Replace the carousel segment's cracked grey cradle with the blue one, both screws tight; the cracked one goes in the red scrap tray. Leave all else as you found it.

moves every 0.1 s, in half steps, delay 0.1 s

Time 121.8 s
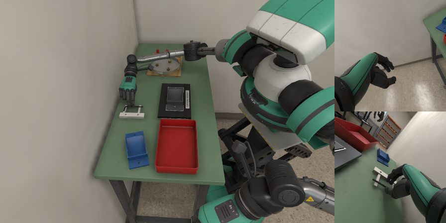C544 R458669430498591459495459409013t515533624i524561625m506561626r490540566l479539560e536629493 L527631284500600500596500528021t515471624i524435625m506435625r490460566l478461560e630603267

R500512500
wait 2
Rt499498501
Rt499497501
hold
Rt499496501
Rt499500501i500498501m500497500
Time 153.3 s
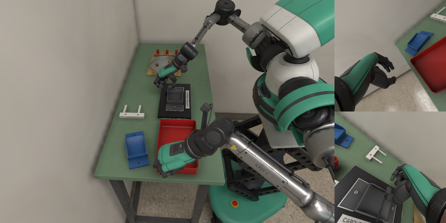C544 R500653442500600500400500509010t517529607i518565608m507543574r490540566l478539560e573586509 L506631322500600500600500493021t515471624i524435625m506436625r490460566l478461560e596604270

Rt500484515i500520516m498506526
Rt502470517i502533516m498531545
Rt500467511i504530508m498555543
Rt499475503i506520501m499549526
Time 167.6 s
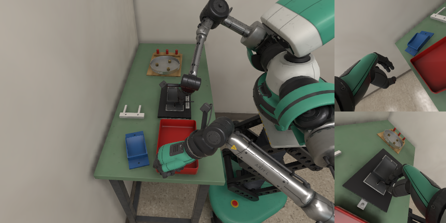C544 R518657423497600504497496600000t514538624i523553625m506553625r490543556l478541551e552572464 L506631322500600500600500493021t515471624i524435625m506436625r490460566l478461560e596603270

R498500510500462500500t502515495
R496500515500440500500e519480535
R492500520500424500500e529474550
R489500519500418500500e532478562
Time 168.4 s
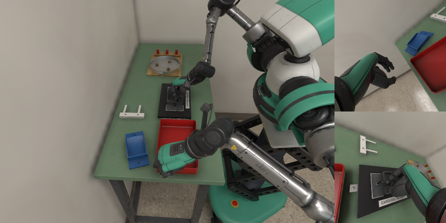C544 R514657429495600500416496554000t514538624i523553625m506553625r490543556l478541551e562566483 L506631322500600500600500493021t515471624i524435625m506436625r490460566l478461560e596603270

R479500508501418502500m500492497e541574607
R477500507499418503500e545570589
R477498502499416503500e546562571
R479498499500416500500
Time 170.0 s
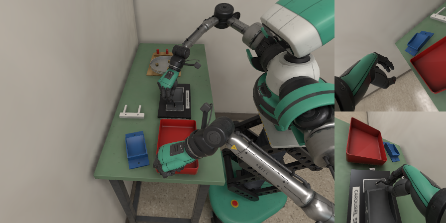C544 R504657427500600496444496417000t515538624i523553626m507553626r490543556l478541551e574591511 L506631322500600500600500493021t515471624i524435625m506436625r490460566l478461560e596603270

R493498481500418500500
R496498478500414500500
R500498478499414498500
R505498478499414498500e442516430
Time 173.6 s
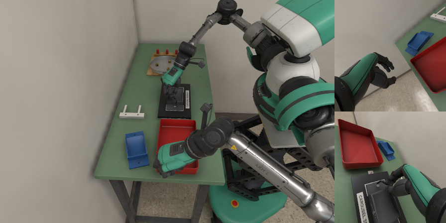C544 R508652427499600495421497438000t515538624i524553625m506553625r490543556l478541551e576586511 L506631322500600500600500493021t515471624i524435625m506436625r490460566l478461560e596603270

R520500508500584500500e487498491
R523500502500590500500
R528500498502600499500
R530500492502612499500e421472414
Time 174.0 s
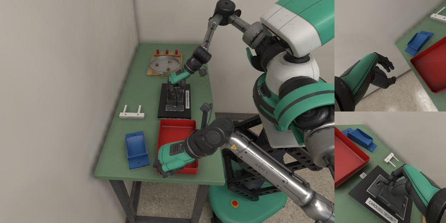C544 R513652428497600496400496497000t515538624i524553625m506553625r490543556l478541551e574587510 L506631322500600500600500493021t515471624i524435625m506436625r490460566l478461560e596603270

R530500488502616499500e415472394
R529500482503618496500e418484382
R528502475502618495500e434478372
R524502473503610496500e460452371
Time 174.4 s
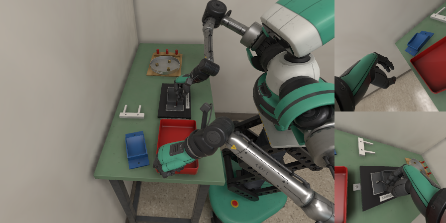C544 R519652425495600500433497574000t515538624i524553625m506553625r490543556l478541551e558582490 L506631322500600500600500493021t515471624i524435625m506436625r490460566l478461560e596603270

R515498477503584496500e484446394
R509496482503556496500e496462428
R507498492501528497500e500482462
R504500498501510497500e500494487
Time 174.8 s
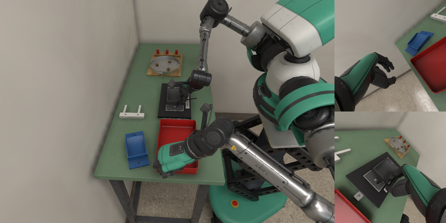C544 R521652421496600504481496598000t515538624i524553625m506553625r490543556l478541551e552573469 L506631321500600500600500493021t515471624i524435625m506436625r490460566l478461560e596603270

hold
hold
hold
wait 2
R487510511501500497500
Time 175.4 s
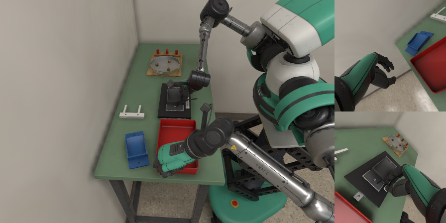C544 R521652421497600504483496598000t515538624i524553625m506553625r490543556l478541551e552572467 L506631322500600500600500493021t515471624i524435625m506436625r490460566l478461560e596603270

R477518518500498496500
R478516515500498496500
R488508508
R497502504
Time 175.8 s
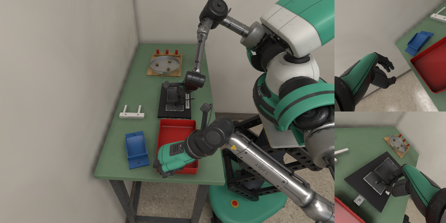C544 R518655424500600504482496598000t515538624i524553625m506553625r490543556l478541551e552574468 L506631322500600500600500493021t515471624i524435625m506436625r490460566l478461560e596603270

hold
R500500500
hold
hold
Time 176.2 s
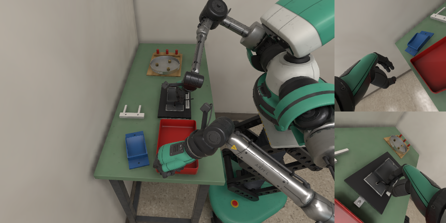C544 R518655424499600504482496598000t515538624i524553625m506553625r490543556l478541551e552574468 L506631322500600500600500493021t515471624i524435625m506436625r490460566l478461560e596603270

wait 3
R503500501
R504502503
R502502504
R502502504500498500500
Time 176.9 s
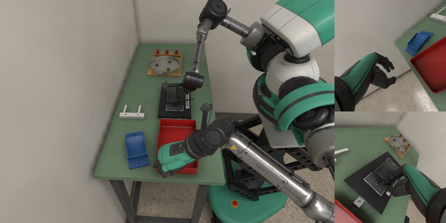C544 R518656424499600504482496598000t515538624i524553625m506553625r490543556l478541551e552574468 L506631322500600500600500493021t515471624i524435625m506436625r490460566l478461560e596603270

R500502504500488500500
R498500505500474500500
R496500511500460500500
R495500513500450500500e518484533
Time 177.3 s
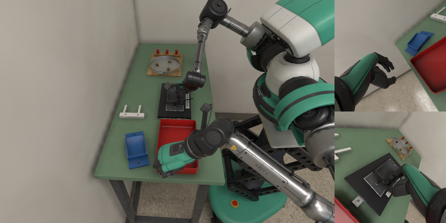C544 R518656425499600504473496596000t515538624i524553625m506553625r490543556l478541551e552574470 L506631322500600500600500493021t515471624i524435625m506436625r490460566l478461560e596603270

R494500512501446502500e522482536
R494500510501446502500e522488541
R492500511500448500500e524492544
R490500512500448500500
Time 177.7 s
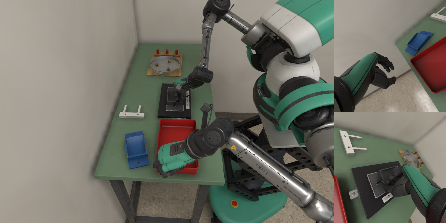C544 R516656428498600504438495578000t515538624i524553625m506553625r490543556l478541551e557571478 L506631322500600500600500493021t515471624i524435625m506436625r490460566l478461560e596603270

R491500509501446502500
R490500507501446502500
R487500506500448500500e531504550
R487500506498448501500
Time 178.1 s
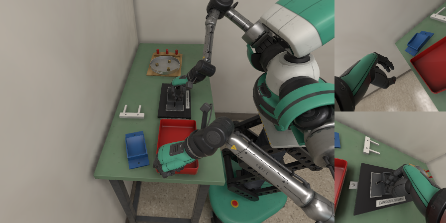C544 R514656430496600503412495548000t515538624i524553625m506553625r490543556l478541551e562571489 L506631322500600500600500493021t515471624i524435625m506436625r490460566l478461560e596603270

R487498504498448501500e531528560
R488498503501448502500e530538561
R488498503501448502500e530544557
R486498503498446501500e532538549
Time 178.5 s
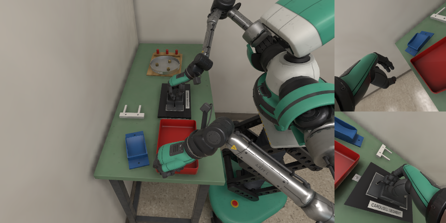C544 R511656430496600501401496510000t515538624i524553625m506553625r490543556l478541551e569576500 L506631322500600500600500493021t515471624i524435625m506436625r490460566l478461560e596603270

R485498501498446501500e528528535
R486498498500448500500e521530530
R488498497500448500500e515530522
R488500497498448501500e511518513
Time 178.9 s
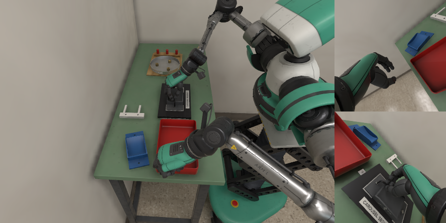C544 R509657430496600500405496470000t515538624i524554625m506553625r490543556l478541551e574583509 L506631322500600500600500493021t515471624i524435625m506436625r490460566l478461560e596603270

R487500495498448501500
R488498494498452501500
R495500498498478501500
R501500502499506498500
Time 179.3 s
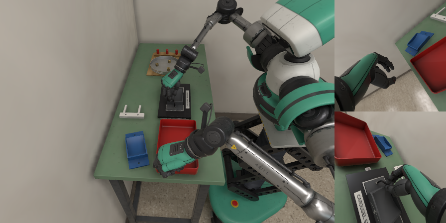C544 R506657429496600498423495437000t515538624i524554625m506553625r490543556l478541551e576585511 L506631322500600500600500493021t515471624i524435625m506436625r490460566l478461560e596603270

R504500503499518498500
R503500501500512500500
R498500496500486500500e499508503
R493500495500464500500
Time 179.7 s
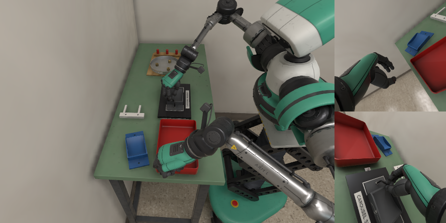C544 R506657429496600497419495442000t515538624i524554625m506553625r490543556l478541551e576585511 L506631322500600500600500493021t515471624i524435625m506436625r490460566l478461560e596603270

R493498495500470500500
hold
hold
hold
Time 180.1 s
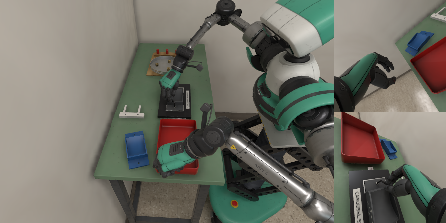C544 R505657428497600497431496428000t515538624i524554625m506553625r490543556l478541551e575587511 L505631322500600500600500493021t515471624i524435625m506436625r490460566l478461560e596603270

hold
hold
R502500504500514500500
R505500506500530500500
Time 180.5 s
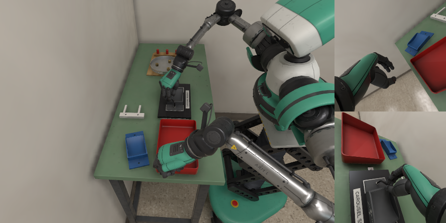C544 R506657428497600497431496428000t515538624i524554625m506553625r490543556l478541551e575587511 L506631322500600500600500493021t515471624i524435625m506436625r490460566l478461560e596603270

R507500505500534500500
R507500505500526500500
R501500502501504502500
R496500495501482502500
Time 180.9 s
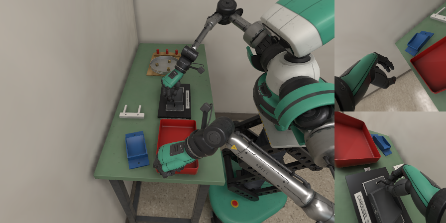C544 R507657429496600498417495444000t515538624i524554625m506553625r490543556l478541551e576586511 L506631322500600500600500493021t515471624i524435625m506436625r490460566l478461560e596603270

R495500494502470499500
R495498494500468500500
R496498495500478500500
hold
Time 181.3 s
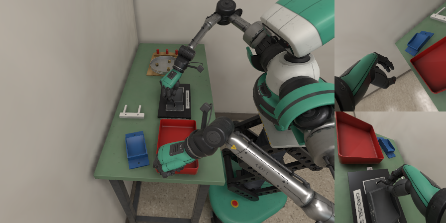C544 R506657428496600497428496430000t515538624i524554625m506553625r490543556l478541551e575587511 L506631322500600500600500493021t515471624i524435625m506436625r490460566l478461560e596603270

hold
hold
hold
R498500496498482501500
